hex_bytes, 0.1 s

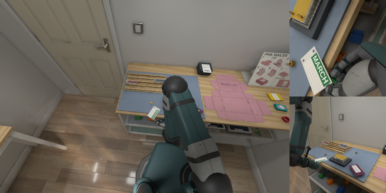R 93 833 313, -69 31 65, 61 74 30, 15, tips 15 32 124, 21 62 125, 4 62 125. Base. Head 26 57. Camera 875, 0 84 54, 100 0 0

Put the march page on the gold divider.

7F182381883A8B58B0D73800800800800800800800800800800800800800800
